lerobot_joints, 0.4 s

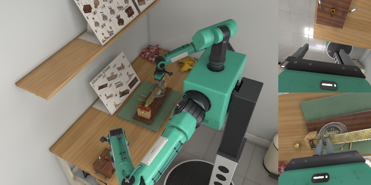R joints 49 56 -76 101 64 -74 -137, 516 -325 112, 0 0 -100, -5 100 0, 13. L joints 31 82 -58 126 68 -74 46, 378 406 201, -1 0 -100, 1 -100 0, 110. Torso joints 841. Base. Camera -179 1010 1483, 40 -60 -69, -86 -51 -6
{"right_j1.pos": 49.3, "right_j2.pos": 55.8, "right_j3.pos": -76.3, "right_j4.pos": 101.2, "right_j5.pos": 63.6, "right_j6.pos": -74.4, "right_j7.pos": -136.8, "right_grip.pos": 12, "left_j1.pos": 31.4, "left_j2.pos": 81.8, "left_j3.pos": -58.3, "left_j4.pos": 126.3, "left_j5.pos": 68.1, "left_j6.pos": -73.6, "left_j7.pos": 45.9, "left_grip.pos": 100, "t1.pos": 841.2, "forward.pos": 0.0, "left.pos": 0.0, "turn_left.pos": 0.0}

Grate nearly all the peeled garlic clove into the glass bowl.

{"right_j1.pos": 49.3, "right_j2.pos": 55.7, "right_j3.pos": -76.3, "right_j4.pos": 101.3, "right_j5.pos": 63.5, "right_j6.pos": -74.6, "right_j7.pos": -136.6, "right_grip.pos": 18, "left_j1.pos": 31.4, "left_j2.pos": 81.8, "left_j3.pos": -58.3, "left_j4.pos": 126.4, "left_j5.pos": 68.1, "left_j6.pos": -73.6, "left_j7.pos": 45.9, "left_grip.pos": 100, "t1.pos": 841.0, "forward.pos": 0.1, "left.pos": 0.2, "turn_left.pos": 0.0}
